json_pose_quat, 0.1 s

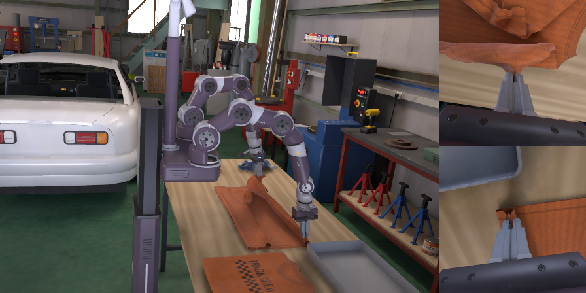R 486 -278 870, 12 0 -99, -99 0 -12, 5. L 452 237 954, 24 0 -97, -1 100 0, 4. Base. Camera -268 -1684 1654, 24 93 -27, 97 -23 7
{"right": {"position": [0.486, -0.278, 0.870], "rotation": [0.042, -0.707, 0.705, -0.043], "gripper": 0.005}, "left": {"position": [0.452, 0.237, 0.954], "rotation": [0.122, -0.004, 0.993, 0.001], "gripper": 0.004}, "base": [0.000, 0.000, 0.000]}

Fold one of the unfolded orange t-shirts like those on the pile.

{"right": {"position": [0.478, -0.278, 0.864], "rotation": [0.046, -0.706, 0.704, -0.051], "gripper": 0.000}, "left": {"position": [0.429, 0.237, 0.930], "rotation": [0.104, -0.004, 0.995, 0.001], "gripper": 0.001}}
